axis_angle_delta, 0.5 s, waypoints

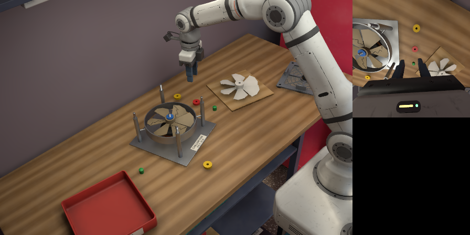R 655 52 155, 0 0 -100, 44 -90 0, 36. Camera -188 773 941, 60 -44 -66, -66 -75 -9

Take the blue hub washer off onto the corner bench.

position: -3.6 10.8 2.6; rotation: -0.01 -0.01 1.00 20.9
